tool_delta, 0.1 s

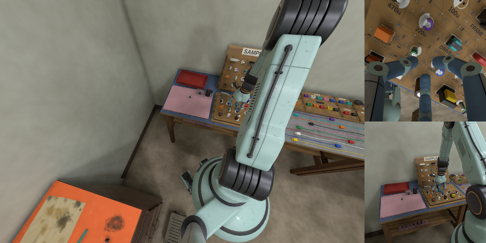R 353 664 489, 0 100 2, 98 1 -18, 25, tips 0 -20 146, 18 11 146, -18 10 146. Base. Head -32 61. Camera 728, 0 87 48, 100 0 0

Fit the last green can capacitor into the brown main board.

R513442498500499491501t500500500i501500500m499500501 E500499
